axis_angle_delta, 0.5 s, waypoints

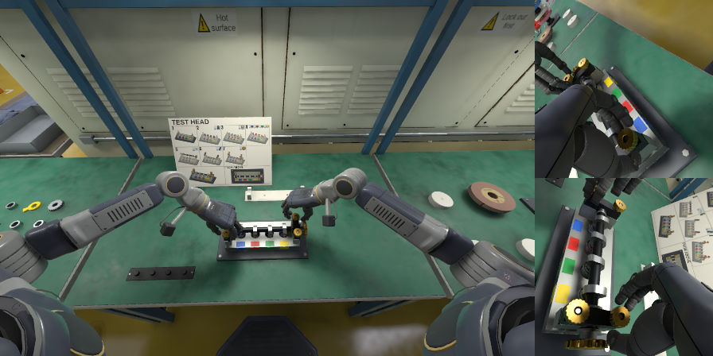R 450 -106 120, 0 -1 -100, 37 93 -1, 32, tips 15 23 124, 23 70 125, 6 70 125, -10 40 63, -22 40 57. L 393 126 119, 1 1 -100, 19 98 1, 31, tips 15 -24 124, 24 -70 125, 6 -70 125, -10 -40 63, -21 -40 56. Base. Camera 112 -1 710, 66 -1 -75, -2 -100 0

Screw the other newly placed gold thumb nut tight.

right position: 0.1 0.2 0.2; rotation: 0.01 0.01 1.00 52.6; gripper: 3.2; thumb: 0.0 0.0 0.0; index: 0.0 0.0 0.0; middle: 0.0 0.1 0.0; ring: 0.0 0.0 0.3; little: 0.0 0.0 0.2
left rotation: -0.01 0.00 1.00 52.0; gripper: 3.1; thumb: 0.0 0.0 0.0; index: 0.0 0.0 0.0; middle: 0.0 -0.1 0.0; ring: 0.0 0.0 0.2; little: 0.0 0.0 0.3
base: 0.0 0.0 0.0
